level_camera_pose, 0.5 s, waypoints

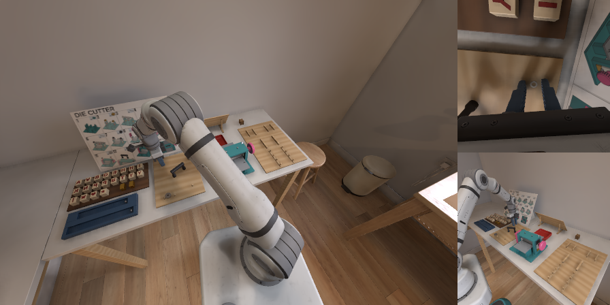R -354 637 496, 0 100 0, -51 0 86, 24. Base. Camera 657, 0 75 66, 100 0 0
R411659374500600500449500586024 B500500500

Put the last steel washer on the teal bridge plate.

R411660374500600500449500586009
